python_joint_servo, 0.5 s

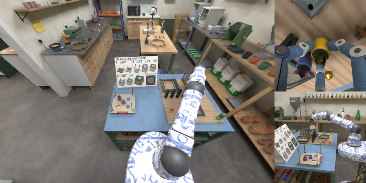R joints 26 67 -14 40 10 77 39, 594 -334 939, -7 -1 -100, 27 -96 -1, 29, tips 0 -22 146, 19 11 146, -20 12 146. Torso joints 583. Base. Head 0 49. Camera 19 151 1605, 66 0 -75, 0 -100 0
arm.servo_j([0.460, 1.166, -0.238, 0.695, 0.172, 1.350, 0.688])
arm.gripper.move(0.029)
arm.move_thumb(0.000, -0.022, 0.146)
arm.move_index(0.019, 0.011, 0.146)
arm.move_middle(-0.020, 0.012, 0.146)
torso.move(0.583)
base.move(0.000, 0.000, 0.000)
head.move(0.000, 0.849)

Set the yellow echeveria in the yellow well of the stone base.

arm.servo_j([0.454, 1.072, -0.231, 0.661, 0.147, 1.471, 0.607])
arm.gripper.move(0.014)
arm.move_thumb(0.000, -0.014, 0.143)
arm.move_index(0.013, 0.008, 0.143)
arm.move_middle(-0.012, 0.007, 0.143)
head.move(-0.002, 0.849)
